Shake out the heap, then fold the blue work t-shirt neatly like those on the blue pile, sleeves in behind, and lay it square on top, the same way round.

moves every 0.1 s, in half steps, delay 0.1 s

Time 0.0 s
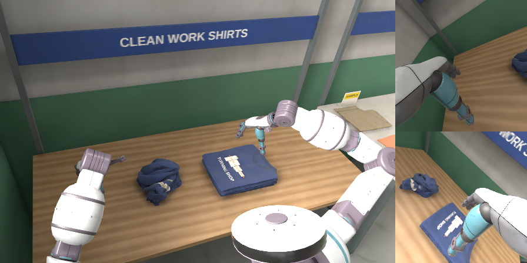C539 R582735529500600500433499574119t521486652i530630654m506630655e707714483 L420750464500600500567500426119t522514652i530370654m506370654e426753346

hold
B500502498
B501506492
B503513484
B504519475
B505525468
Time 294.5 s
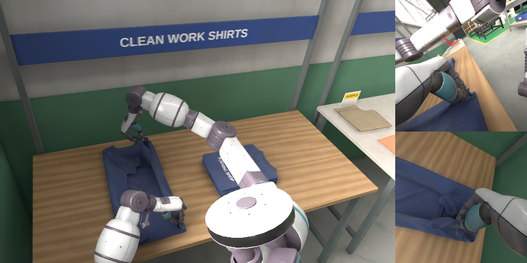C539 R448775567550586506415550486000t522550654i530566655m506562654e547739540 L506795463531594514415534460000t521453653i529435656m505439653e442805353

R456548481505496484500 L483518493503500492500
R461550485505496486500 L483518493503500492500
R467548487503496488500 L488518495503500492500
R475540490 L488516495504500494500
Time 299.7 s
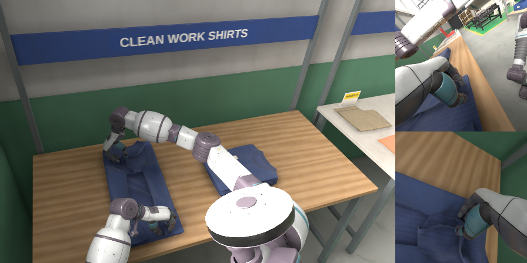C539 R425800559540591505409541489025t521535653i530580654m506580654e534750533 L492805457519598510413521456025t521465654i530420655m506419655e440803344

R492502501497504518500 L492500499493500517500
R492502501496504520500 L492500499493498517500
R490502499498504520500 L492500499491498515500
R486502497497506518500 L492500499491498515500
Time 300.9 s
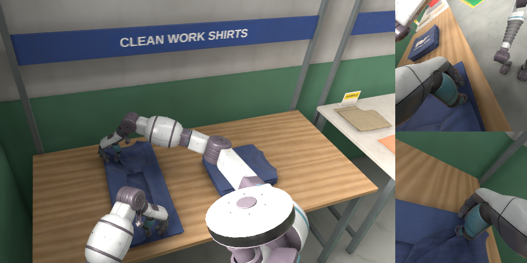C539 R412800557503600500400503498025t521535653i530580654m506580654e547759539 L480805453488599493414486451025t521465654i530420655m506419655e433787348

R483458491500508506500 L477462490504490496500
R489454493500508504500 L483460491504490496500
R494458494500506504500 L490464497504492496500
R496468496 L496472498
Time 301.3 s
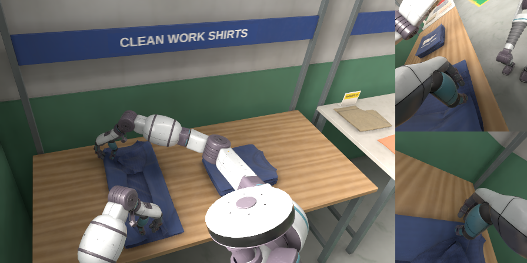C539 R408793555498600500400498504025t521535653i530580654m506580654e546757538 L475798451491599494417489445025t521465654i530420655m506419655e431785344

R498484498 L498484500500498498500
hold
hold
hold
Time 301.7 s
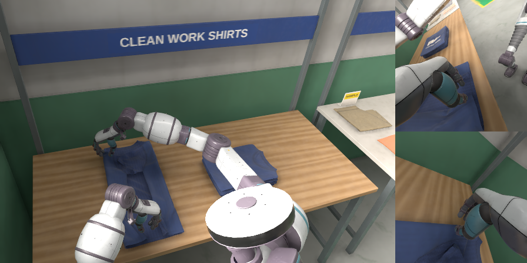C539 R408788554497600500400497505025t521535653i530580654m506580654e545755538 L474794451493600495418491443025t521465654i530420655m506419655e431783344

R517494491500504500500t500498500i500502500m500502500e521492510 L496498498502494500500
R534488479500508500500i500503500m500503500e540492519 L492498499502488500500t500502500i500497500m500498500
R557480465500512500500t500498500e562490527 L486496495502480498500
R573480456500514498500i500501500e572492528 L483496493502476498500m500498500
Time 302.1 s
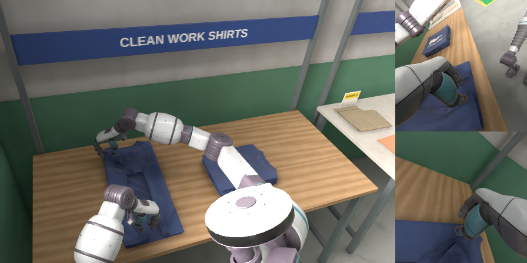C539 R411787552497600500400497508028t521534653i530582654m506582654e549754540 L473794451493600495421491440025t521465654i530419655m506419655e431783342

R580480451500516496500e576490526 L477494492504474500500
R580482449498518496500e574488522 L479494494504474500500
R580484449498518496500 L477494494502472498500
R580488449498516496500 L480494496502472498500
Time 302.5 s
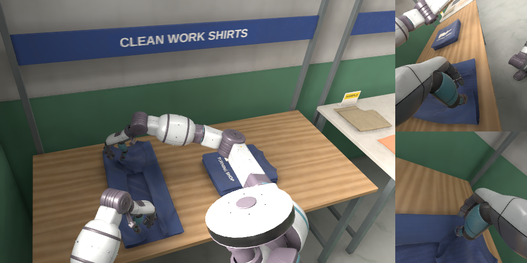C539 R426784543498600501402498519030t521533653i530583654m506583654e565752546 L469793450495600496433493426029t521467654i530417655m506417655e431783336

R580494451500516496500 L477494494504472500500
R580498451500516498500 L477494494504472500500
R582498449498516498500 L477494494504474498500
R582500451498514498500e561490507 L479494494502474498500e500492470
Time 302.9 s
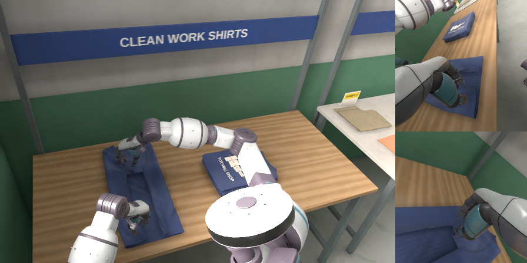C539 R443782532499600501405499531030t521533653i530583654m506583654e579752548 L465792449497600497449496414029t521467654i530417655m506417655e431783330

R582502451498514498500e559488505 L479496494502472500500
R582502451500516498500e556490504 L479494494502472500500
R584504451500516496500e552494502 L477494494504474498500
R581506453498514496500e550492500 L477494494504474498500
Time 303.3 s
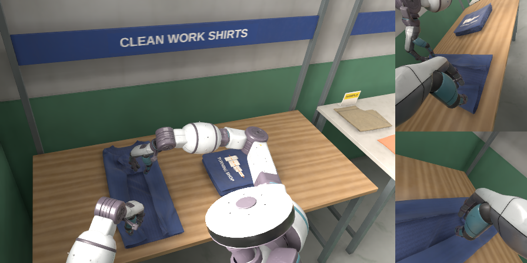C539 R460782522499600501409498541030t521533653i530583654m506583654e592750549 L461791447499600498467497406029t521467654i530417655m506417655e431782325

R573510458498512498500 L481498493502476500500
R561508465500512498500 L486496495502480500500
R548508472500508498500 L490496497502484500500
R532506479500506498500 L490498497502488500500
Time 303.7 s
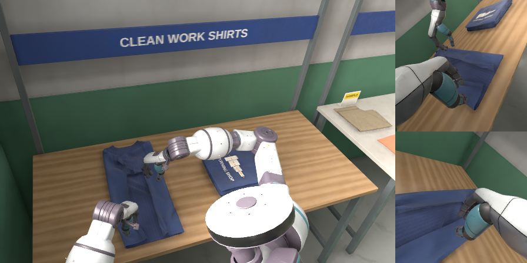C539 R475784513499600501413499549030t521533653i530583654m506583654e602749549 L457790446500600500483500402029t521467654i530417655m506417655e431782320

R517504491
hold
R500500500
hold
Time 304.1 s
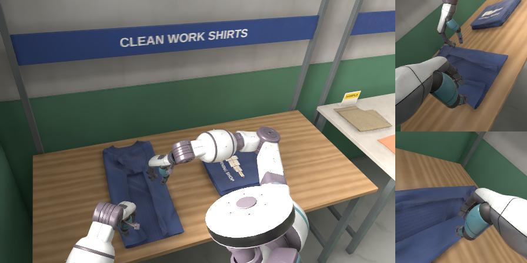C539 R479785510499600501414499552030t521533653i530583654m506583654e604749549 L455789446500600500488501401029t521467654i530417655m506417655e432782319

hold
R498500500 L498500500
R494500498 L496500498 B499501498
R490500497500498500500 L494500496500498500500 B498501496
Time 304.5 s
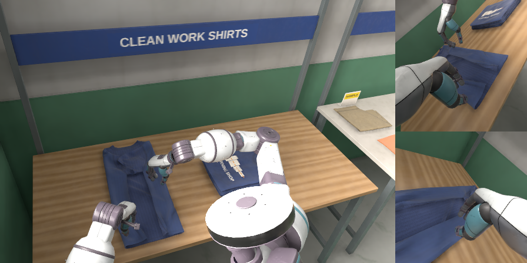C539 R479785510500600500414500552030t521533653i530583654m506583654e604749549 L455789446500600500488500401029t521467654i530417655m506417655e432782319

R488500495 L493500493 B498502494
R486498495500496500500 L491500493500496500500 B497502493
R480500496 L487500493500496500500 B497503492
R475500494500496500500 L485500491500496500500 B496503490
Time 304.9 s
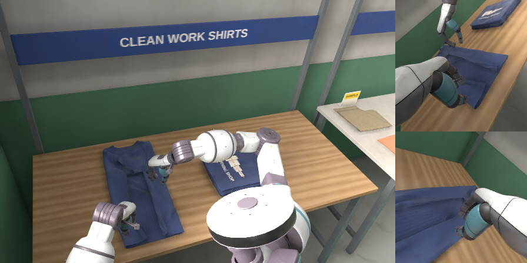C539 R479784510500600500414500551030t521533653i530583654m506583654e604750548 L455790446500600500488500401029t521467654i530417655m506417655e431782319

R473500492500496500500 L483500487500496500500 B496503489
R469500490500494500500 L481500485500494500500 B495504487
R467500489500494500500e468498503 L481500485500494500500 B494505486
R463500489500494500500 L479500484500494500500 B494505484
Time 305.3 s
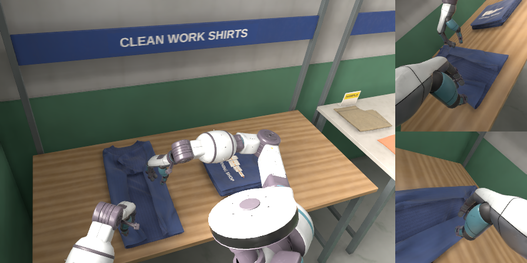C539 R479785510500600500414500551030t521533653i530583654m506583654e605751546 L455789446500600500488500401029t521467654i530417655m506417655e431781319

R461498487500494502500 L476500482500494500500 B493505483
R457502487500492500500 L474500482500492500500 B493505482
R455502488500492500500 L472500482500492500500 B493506481
R453500486500492500500 L470500480500492500500 B492506480
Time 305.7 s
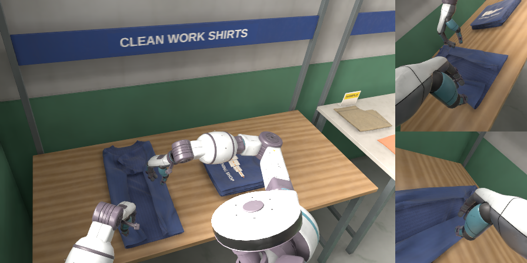C539 R479785510500600500414500551030t521533653i530583654m506583654e606751542 L455790446500600500488500401029t521467654i530417655m506417655e431781318

R451500484500492502500 L468500478500492500500 B492507479
R449500484500490502500 L468500476500490500500 B491507478
R449500484500490500500 L468498476500490500500 B491507477
R444502482500492500500e444500498 L466500477500490500500 B491507476
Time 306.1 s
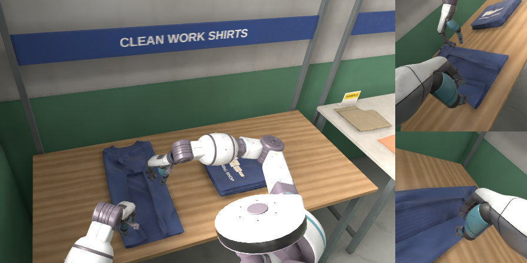C539 R479784510500600500414500551030t521533653i530583654m506583654e608753538 L455789446501600501489501401029t521467654i530417655m506417655e430780318

R444500482500492500500e446498498 L466500477500490502500 B491508476
R442500483500490502500e444500496 L464502475500490502500 B490508475
R440500481500488502500e444502496 L464500473500490500500 B490508475
R440500481500490502500 L466500473500490500500 B490508474
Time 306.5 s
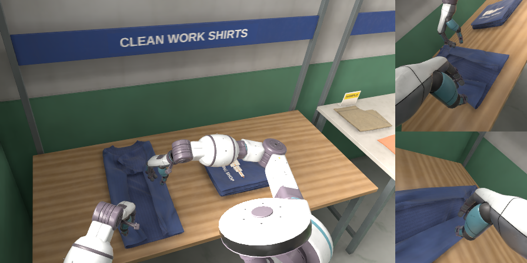C539 R479785510500600500414500551030t521533653i530583654m506583654e609753532 L455790446500600501489501401029t521467654i530417655m506417655e428779318

R440500483500490500500 L464500475500490500500 B490508474
R438502483500490500500 L462500475500490500500 B490508474
R438500481500490500500 L462500473500490500500e501482460 B490509474
R440500481500490502500 L464500473500490500500 B490509474
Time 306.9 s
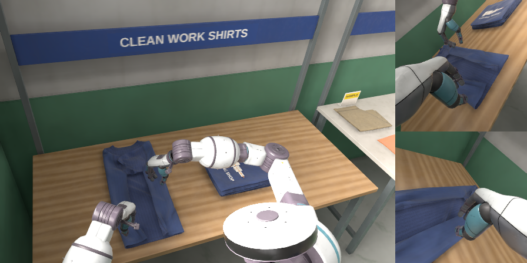C539 R478785511500600500414500551030t521533653i530583654m506583654e611754525 L455789446500600501488501401029t521467654i530417655m506417655e427778318

R440500481500490502500 L464500473500490500500 B489508474
R440500481500490502500e445496494 L464500475500490500500 B490508474
R442500483500490500500 L466500475500490500500 B490508474
R442500483500490500500 L464500475500490500500 B490508475
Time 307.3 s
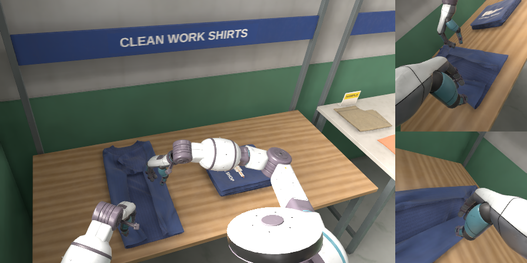C539 R479784510500600500414500552030t521533653i530583654m506583654e612754517 L455789446500600500488500401029t521467654i530417655m506417655e425775317

R442502481500490500500 L464502475500490500500 B490508476
R444498482500490502500 L466498475500490500500 B491508476
R447498484500490502500 L468500476500490500500 B491507476
R449502486500490502500e456494496 L468500478500490500500 B491507477
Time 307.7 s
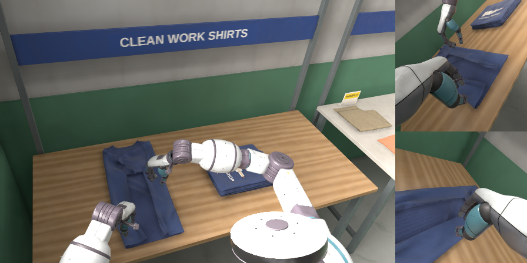C539 R479784510500600500414500552030t521533653i530583654m506583654e613754510 L455789446500600500488500401029t521467654i530417655m506417655e424772316

R451502486502492500500e457492495 L470500480500492500500 B492506479
R453498486502492500500 L470498478500492500500 B492506480
R453500486500492500500 L472500480500492500500 B492506481
R457502487500492502500 L474502482500492500500 B493506481
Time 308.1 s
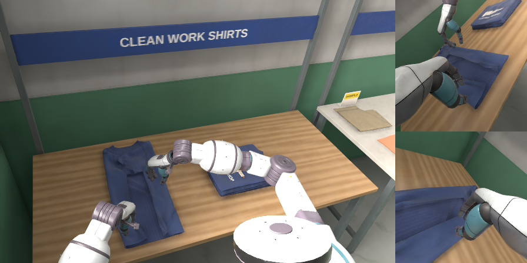C539 R479784510500600500414500551030t521533653i530583654m506583654e614753504 L455789446500600500488500401029t521467654i530417655m506417655e422770316

R461500487500494502500 L476500482500494502500 B493506482
R463500489500494500500 L477500484500494500500 B494505484
R465502489500494500500 L479500486500494500500 B494505485
R469500490500494500500 L481500487500494500500 B495504487
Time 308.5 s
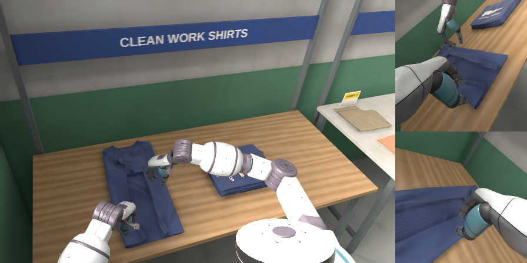C539 R479784510500600500414500551030t521533653i530583654m506583654e614754498 L455789446500600500488500401029t521467654i530417655m506417655e421768315

R473502494500496500500 L483500489500496500500 B495504488
R475500494500496502500 L485500491500496500500 B496503490
R479500494e482496497 L487500491500496500500 B496503491
R481500493500498500500e488490499 L489502493 B497502492
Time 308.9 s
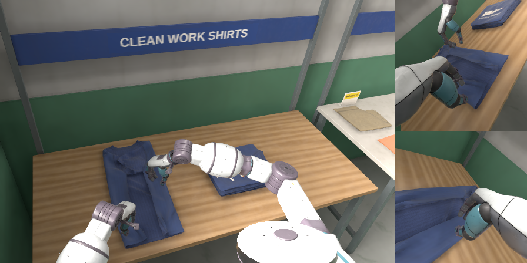C539 R479785510500600500414500551030t521533653i530583654m506583654e614754494 L455789446500600500488500401029t521467654i530417655m506417655e420766315

R486500495500498500500e488494499 L491500493500498500500 B498502494
R492500499500498500500 L494502496500498500500 B498501495
R494500500 L496500498
hold
